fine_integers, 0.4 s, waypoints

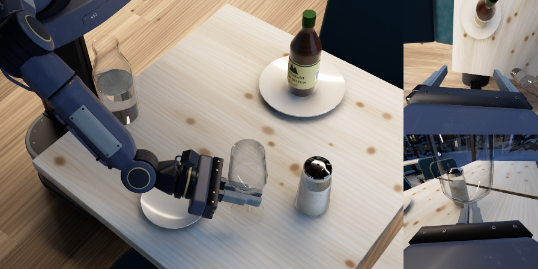R 767 -260 823, 84 48 -26, 50 -87 0, 7. L 496 132 1047, 0 0 -100, 0 -100 0, 110. Camera 1107 -783 1783, -42 47 -78, 79 61 -6
76736,-25983,82314,-21981,-5809,-16805,707,49646,13220,104700,-31406,0,30,11000

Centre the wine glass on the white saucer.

66315,-29852,84334,-20368,-8122,-15604,9,49637,13226,104698,-31412,0,13,11000
